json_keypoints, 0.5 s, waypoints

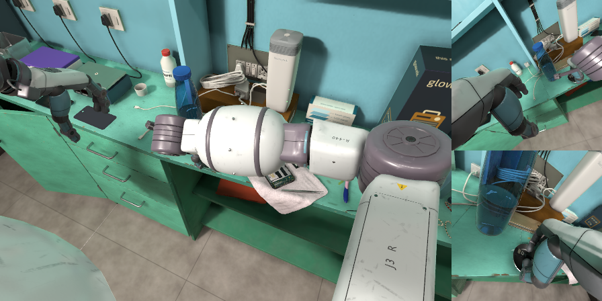R 697 100 12, 3 0 -100, 90 -43 3, 10, tips 24 36 133, 26 78 135, 8 54 91. L 557 340 237, 0 0 -100, -100 0 0, 81, tips 21 -7 153, 30 -109 155, 6 -109 154. Camera 235 -148 671, 59 25 -77, 34 -94 -5
{"right": {"points": [693.4, 99.1, 132.2, 683.6, 105.9, 11.8, 710.5, 93.2, 12.6], "thumb": [23.9, 35.8, 133.3], "index": [26.3, 77.6, 134.7], "middle": [8.4, 54.3, 91.3]}, "left": {"points": [557.7, 340.5, 357.0, 506.5, 340.2, 237.2, 607.9, 340.5, 236.8], "thumb": [20.9, -7.1, 153.3], "index": [29.9, -108.9, 154.7], "middle": [5.9, -108.8, 154.5]}}

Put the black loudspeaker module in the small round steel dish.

{"right": {"points": [686.9, 89.7, 172.5, 677.8, 96.2, 52.2, 703.7, 84.0, 53.0], "thumb": [24.3, 37.2, 132.8], "index": [26.4, 79.0, 135.7], "middle": [8.3, 54.2, 92.4]}, "left": {"points": [557.9, 340.5, 356.9, 506.9, 340.2, 237.1, 607.9, 340.6, 236.7], "index": [29.9, -109.4, 154.7], "middle": [5.8, -109.0, 154.5]}}
